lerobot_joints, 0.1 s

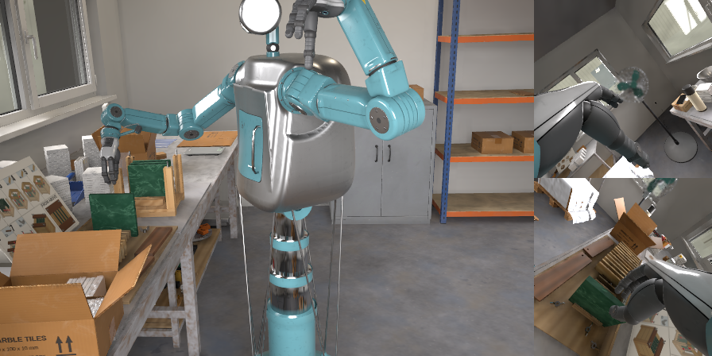R joints 39 43 -20 84 78 -84 -51, 498 -310 205, 0 0 -100, 43 90 0, 24, tips 15 28 124, 24 66 126, 7 67 125. L joints -47 77 128 127 65 -116 38, 216 564 631, 40 33 -86, -57 -64 -51, 96, tips 15 12 123, 21 -106 124, 4 -106 125. Torso joints 408. Base. Camera 630 1431 666, -35 -90 -27, -93 37 -3
{"right_j1.pos": 38.8, "right_j2.pos": 42.7, "right_j3.pos": -19.6, "right_j4.pos": 83.6, "right_j5.pos": 77.7, "right_j6.pos": -84.1, "right_j7.pos": -51.0, "right_grip.pos": 25, "right_thumb_x.pos": 15.4, "right_thumb_y.pos": 27.5, "right_thumb_z.pos": 123.9, "right_index_x.pos": 24.3, "right_index_y.pos": 66.1, "right_index_z.pos": 125.5, "right_middle_x.pos": 6.8, "right_middle_y.pos": 66.8, "right_middle_z.pos": 124.8, "left_j1.pos": -46.5, "left_j2.pos": 76.6, "left_j3.pos": 127.6, "left_j4.pos": 126.8, "left_j5.pos": 64.5, "left_j6.pos": -115.5, "left_j7.pos": 38.0, "left_grip.pos": 100, "left_thumb_x.pos": 15.1, "left_thumb_y.pos": 12.0, "left_thumb_z.pos": 123.1, "left_index_x.pos": 21.2, "left_index_y.pos": -105.7, "left_index_z.pos": 124.2, "left_middle_x.pos": 4.1, "left_middle_y.pos": -106.2, "left_middle_z.pos": 125.3, "t1.pos": 408.0, "forward.pos": 0.0, "left.pos": 0.0, "turn_left.pos": 0.0}

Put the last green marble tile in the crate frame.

{"right_j1.pos": 39.8, "right_j2.pos": 39.4, "right_j3.pos": -21.7, "right_j4.pos": 80.9, "right_j5.pos": 75.3, "right_j6.pos": -81.8, "right_j7.pos": -51.5, "right_grip.pos": 25, "right_thumb_x.pos": 15.5, "right_thumb_y.pos": 27.4, "right_thumb_z.pos": 124.2, "right_index_x.pos": 24.3, "right_index_y.pos": 65.4, "right_index_z.pos": 125.0, "right_middle_x.pos": 6.8, "right_middle_y.pos": 66.9, "right_middle_z.pos": 124.8, "left_j1.pos": -46.5, "left_j2.pos": 76.7, "left_j3.pos": 127.6, "left_j4.pos": 126.8, "left_j5.pos": 64.6, "left_j6.pos": -115.6, "left_j7.pos": 38.0, "left_grip.pos": 100, "left_thumb_x.pos": 15.1, "left_thumb_y.pos": 11.9, "left_thumb_z.pos": 123.1, "left_index_x.pos": 21.2, "left_index_y.pos": -105.6, "left_index_z.pos": 124.3, "left_middle_x.pos": 4.1, "left_middle_y.pos": -106.1, "left_middle_z.pos": 125.3, "t1.pos": 408.0, "forward.pos": -0.3, "left.pos": -0.1, "turn_left.pos": 0.0}
